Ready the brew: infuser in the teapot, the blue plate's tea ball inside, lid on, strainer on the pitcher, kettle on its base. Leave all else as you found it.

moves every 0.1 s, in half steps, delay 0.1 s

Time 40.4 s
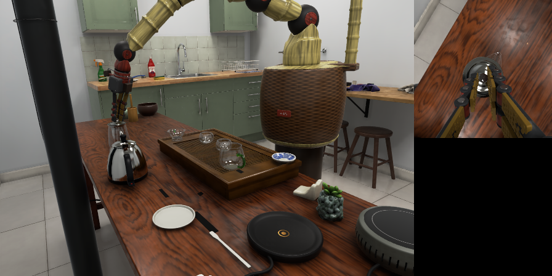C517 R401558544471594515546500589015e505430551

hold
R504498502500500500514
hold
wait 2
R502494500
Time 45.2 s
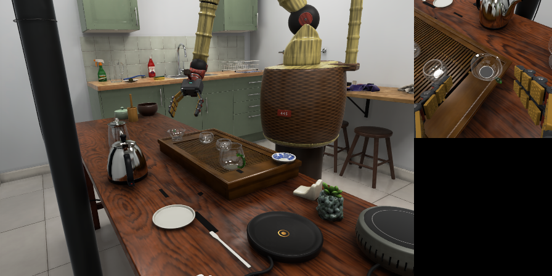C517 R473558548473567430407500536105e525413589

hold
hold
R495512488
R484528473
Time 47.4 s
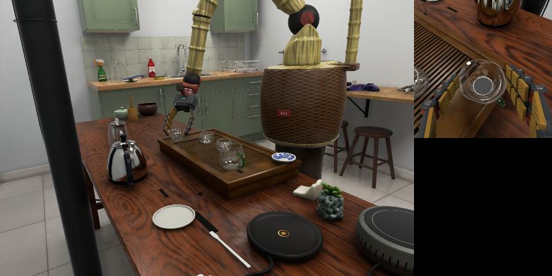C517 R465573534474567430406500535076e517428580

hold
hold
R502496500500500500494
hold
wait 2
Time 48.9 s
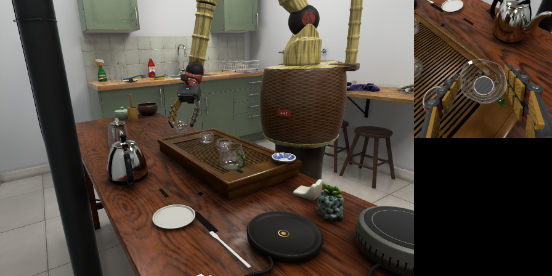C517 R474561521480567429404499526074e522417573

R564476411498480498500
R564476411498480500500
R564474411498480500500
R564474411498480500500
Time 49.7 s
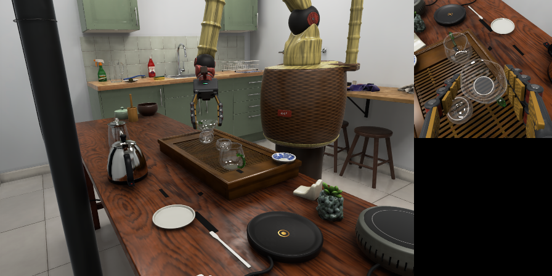C517 R499553484500568426400500499074e532409548

R556476420498482500500
R544480439498486500500
R531484458498490500500
R519490481
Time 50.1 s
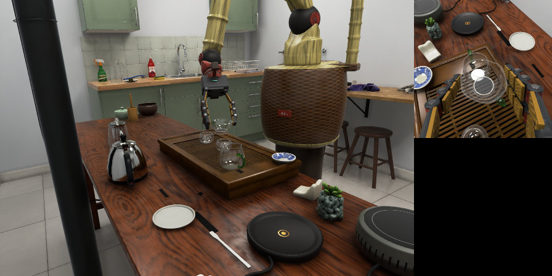C517 R509550469508567426401499489074e538406538

hold
hold
hold
R500498500
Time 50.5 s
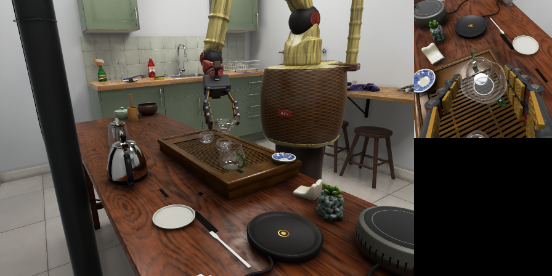C517 R510549467509567426401500487074e539405536

hold
R505498492
R510502475
R515506459
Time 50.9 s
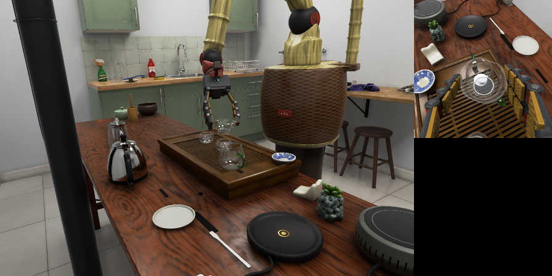C517 R511549466509567426401500487074e539406536

R518508448
R518508448
R515510459500500500500
R512514473
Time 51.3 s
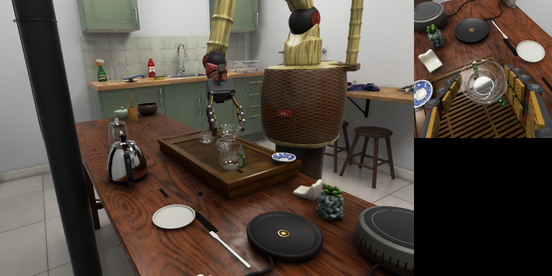C517 R514552455509567426401500487074e540408529

R507518487
R504518496
R502518500
R502518502
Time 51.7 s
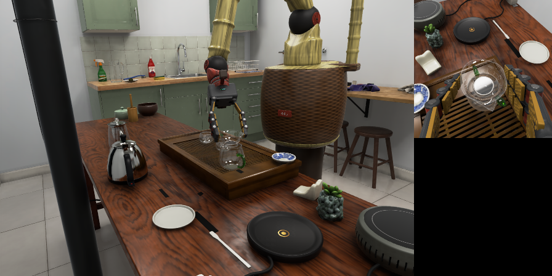C517 R515556452510567426401500487074e540412526

R502520502
R500514502
hold
hold
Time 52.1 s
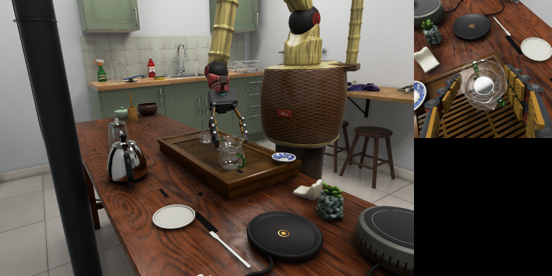C517 R515560452510567426401500487074e538415525

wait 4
R500498502
hold
hold
R500498502500500500516
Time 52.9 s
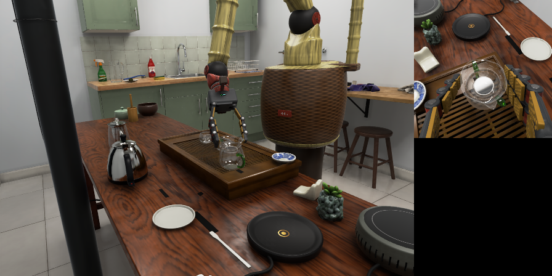C517 R514560453510567426401500487074e538416525

hold
hold
R502498500
hold
hold
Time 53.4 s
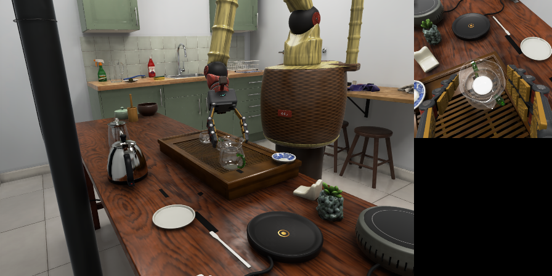C517 R514560452510567426401500487087e538416525

hold
hold
R500474502
R500452502500498502500
R496440502505492512500
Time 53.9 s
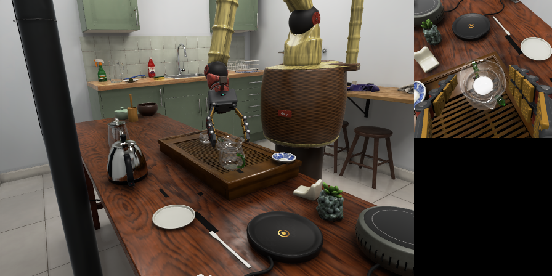C517 R514559452510567426401500487090e539415525

R496446502511482519500
R490450501516478525500
R486454499518476527500
R484458501516476529500
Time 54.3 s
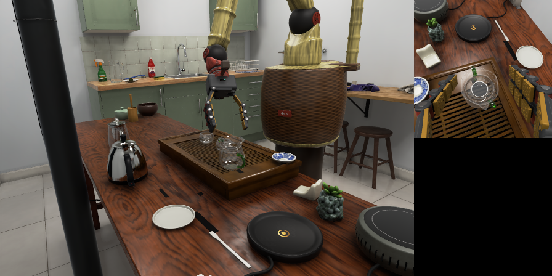C517 R513548453508572432403490477090e545404527

R480460501516476529500
R472470504516478531500
R462482503518480531460
R456496503518480531460
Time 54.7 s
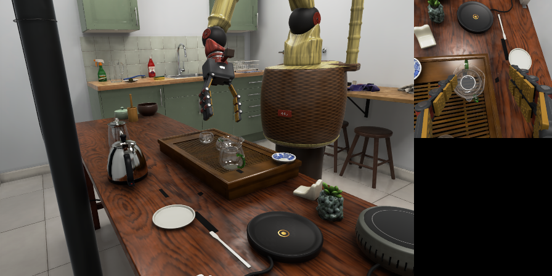C517 R509541453503581442412474460090e551395528

R454502501518480531460
R454506503518482531500
R454506503518482531500
R456512505518482531460
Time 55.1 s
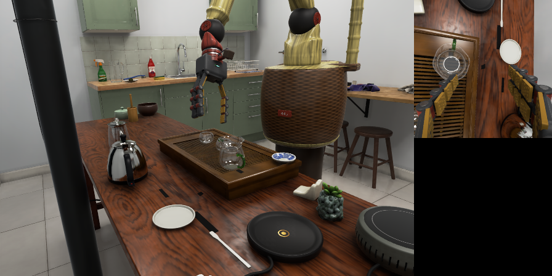C517 R499541453492587452425463445085e551394525

R456512503517482533460
R456516503517480533460
R456516503517480533467
R454518503517480533500
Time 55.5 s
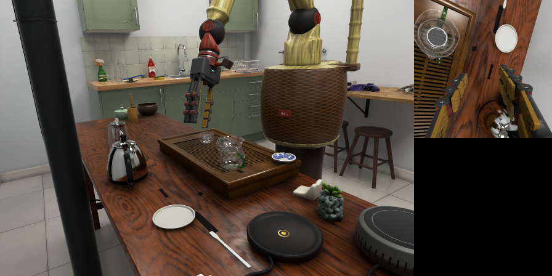C517 R490544453478590461443456431051e551397521

R454518503517482533500
R456520505515482533500
R454520503515480533500
R454522505513480533500
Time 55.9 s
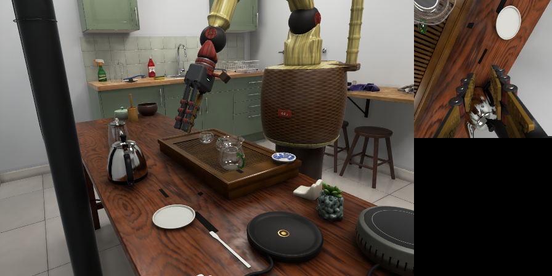C517 R480548453463587468463454419027e550402518

R452522504513478533500
R452524506511478533500
R450522504509478533500
R450526504509478533500
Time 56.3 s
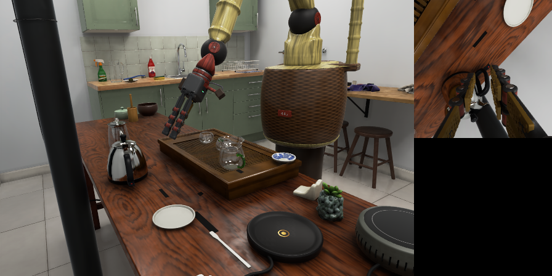C517 R470553454449580469486457411027e550412517

R448528504507478534500
R448532504505478534500
R448532504502476532500
R452534504500476530500
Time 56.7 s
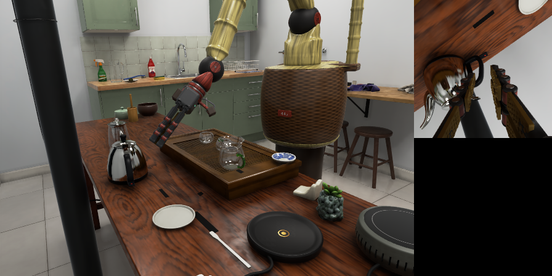C517 R459559453437569464510461408027e548425519

R454534505498476528500
R468532504498480522500
R480522503497486516500
R492510503497494510500
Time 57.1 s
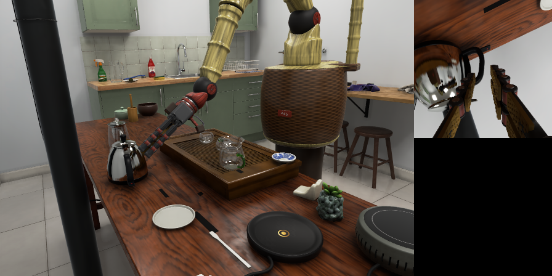C517 R449566454432556454532465412027e542439521

R498502504498498504500
hold
hold
R495510492
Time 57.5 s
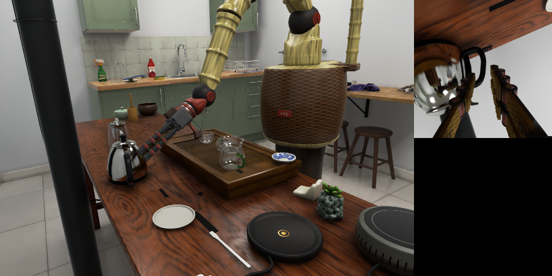C517 R448568454431553451536466413027e541442522

R487522483
R480534473
R474536472
R474530474
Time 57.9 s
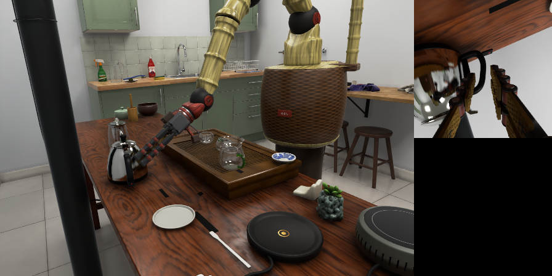C517 R445572450431553451536466413027e539447519

R472520480
R475510484
R479508488
R487502493
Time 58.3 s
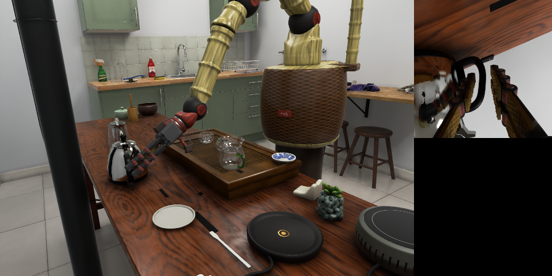C517 R440578446431553451535466413027e536455517

hold
hold
R502494502500500500493
hold
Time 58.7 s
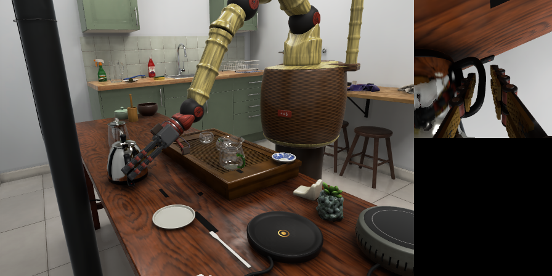C517 R438579444431553451536466413027e535457516

hold
hold
hold
hold
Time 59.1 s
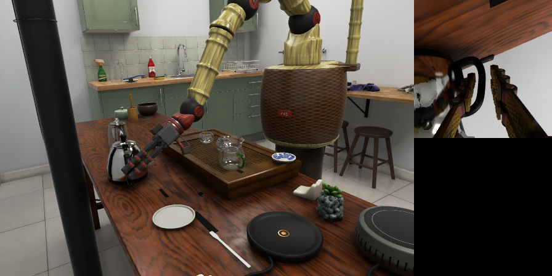C517 R438579444431553451535466413025e535457516

R500496500
R494496498
R488496497
R486492497
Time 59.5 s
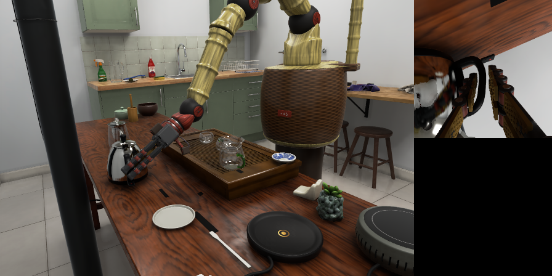C517 R437579444431553451535466413020e535457516

R488490499
hold
hold
R502492502
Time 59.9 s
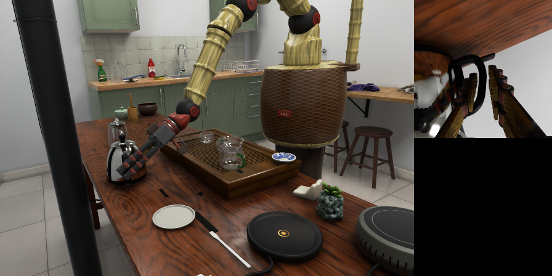C517 R435578444431553451535466413020e534458517

R502492502500500502480
hold
R502494500
hold
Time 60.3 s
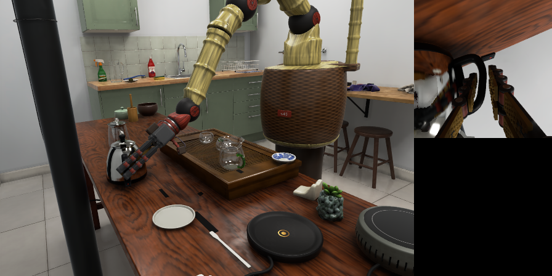C517 R435578444431553451536466413020e534458517

hold
hold
hold
hold
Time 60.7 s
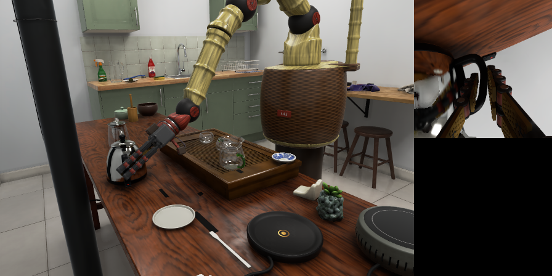C517 R434578444431553451535466413015e534458517

hold
hold
hold
hold
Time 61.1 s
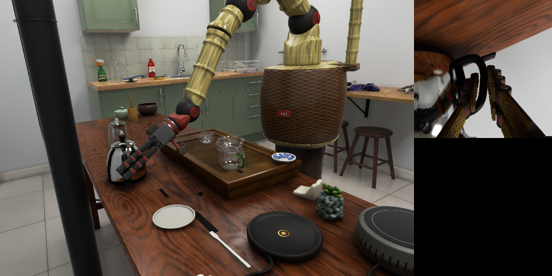C517 R434578444431553450535465413015e534458517

R504488502
hold
hold
hold
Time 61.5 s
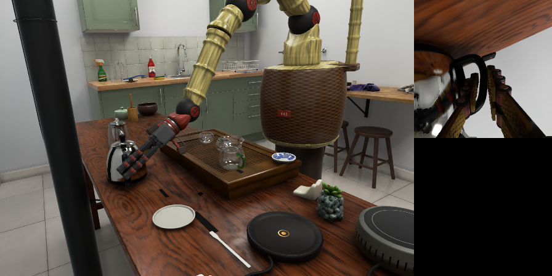C517 R435578443431552450535464414015e534458517

R502474504
R504456502
R510432495
R521420484
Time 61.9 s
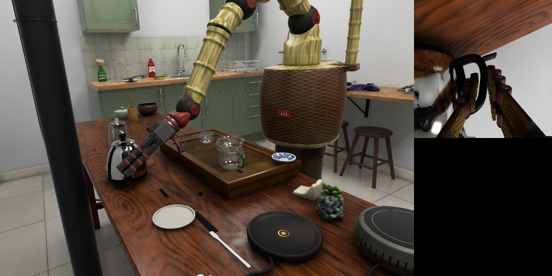C517 R435575444431552450535463414015e534455517

R540410469
R557416456504502502500
R572434442
R581456436
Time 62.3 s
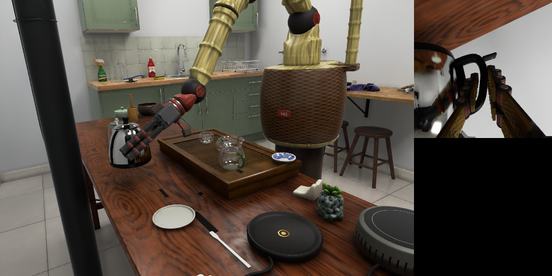C517 R442560438431552450534463414015e541441516

R587472431
R587478429504500504500
R589484429
R589490431504500502500
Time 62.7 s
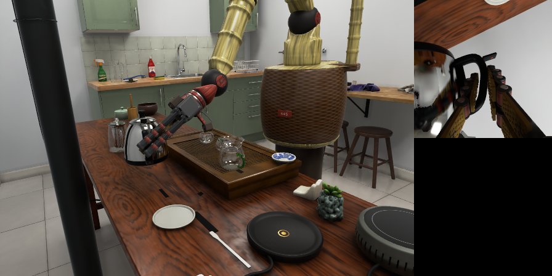C517 R459554424430552451533463413015e551435507

R589492431504500502500
R587494433
R587494433
R587494433504500502500
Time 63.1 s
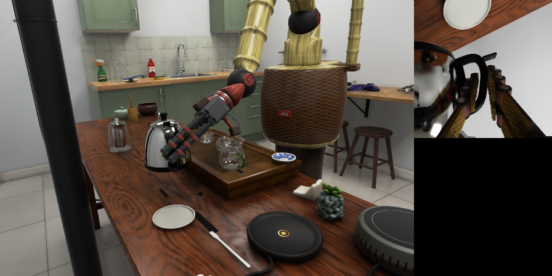C517 R476554409430552452532463413015e560434498

R585492431
R585494433504500502500
R585494433504500502500
R587494435506500504500
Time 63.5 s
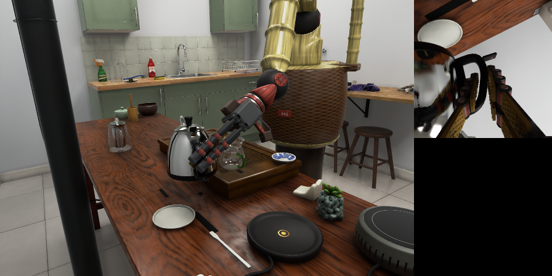C517 R494554394429552452531462413015e570436488

R587494433
R587496433
R585498433504500502500
R585502435
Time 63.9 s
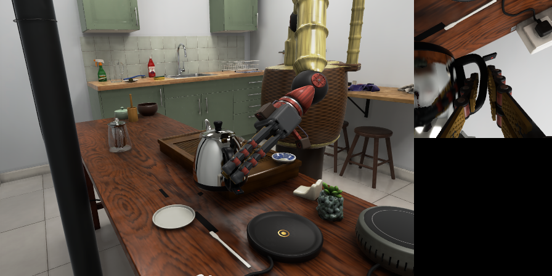C517 R512555380429552453531463412015e581439479

R584506438
R578510440
R567514451
R555516460506500502500
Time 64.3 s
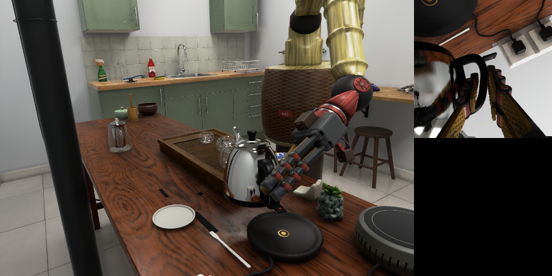C517 R529558366428552454530463412015e591446471

R538514475
R525508486
R512500497
R504492502
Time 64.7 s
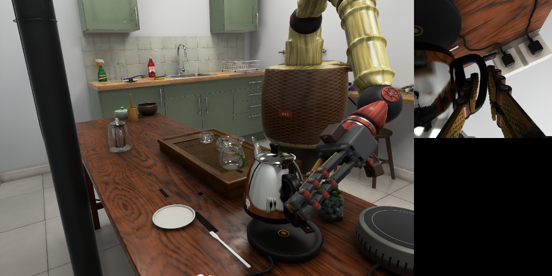C517 R538563359428553455529464412015e596453467

hold
hold
hold
hold
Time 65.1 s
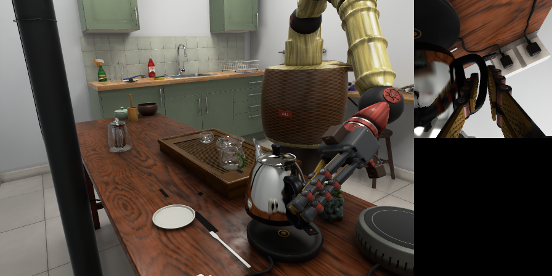C517 R538563358428553454530463412015e596453467

R499492508
R497494508
hold
R498492506506502504500
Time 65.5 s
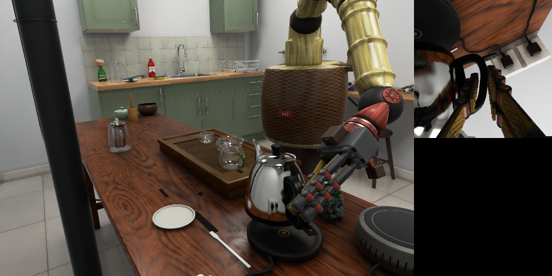C517 R538563358428553454530463412015e596454467

hold
hold
R508502497
R515512491508500503500
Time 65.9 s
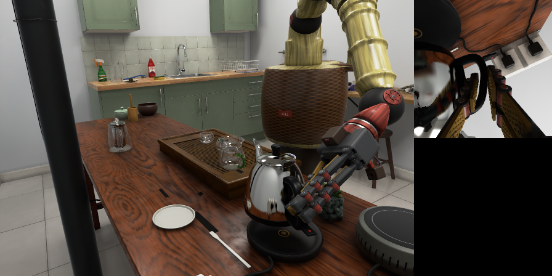C517 R538563358428552455529464411015e596454467

R523520484508500505500
R523522482506498506500
R515520489506498506500
R508516497
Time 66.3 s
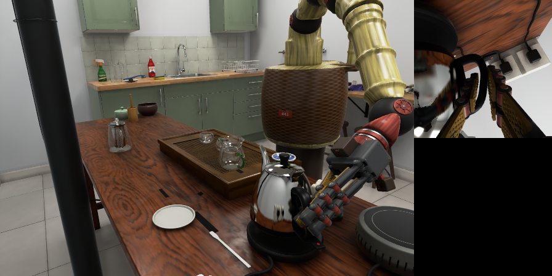C517 R541568354427552456530466411015e599462465

R502510504
R500510506
R501514508
R500512506
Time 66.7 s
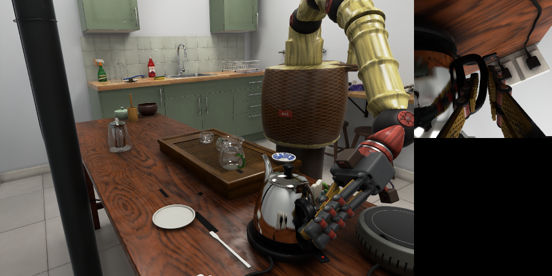C517 R542573353427551456530466411015e599467464

hold
R501498508
hold
hold
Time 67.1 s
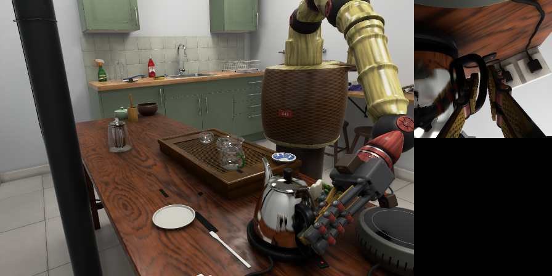C517 R542575353426551456531467411015e599470464

R500492506506500502500
hold
hold
hold
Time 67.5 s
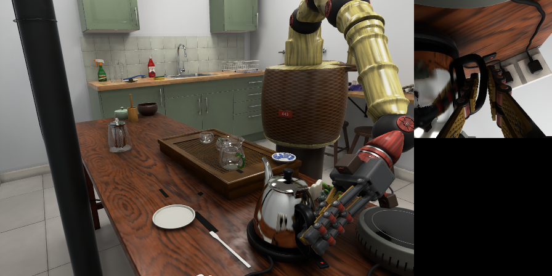C517 R542575353427552456531468410015e599470464

hold
R500490506506500502500
hold
hold
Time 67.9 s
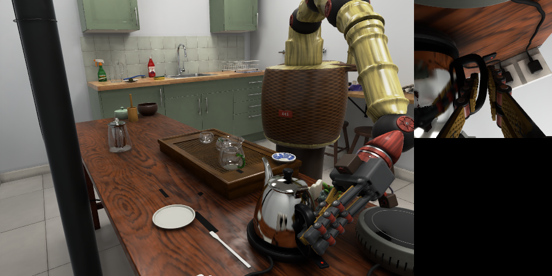C517 R542575353427552456531468410015e599470464

R500494506498500500510
R500494504498500500506
hold
hold
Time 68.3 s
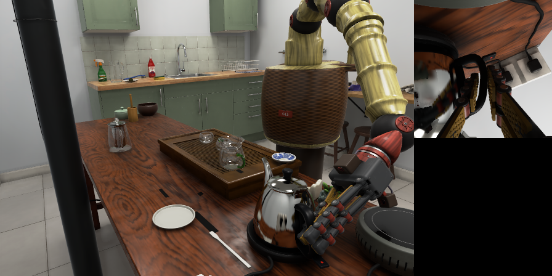C517 R542575353427551455530465411015e599470464

hold
hold
R501498508
R511502511
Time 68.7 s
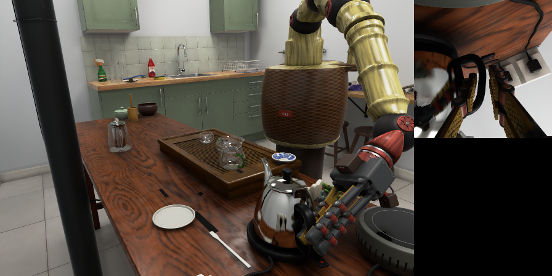C517 R542575353427552456531467411021e599470464

R523506516498500500500
R538502523
R546488525
R552466522
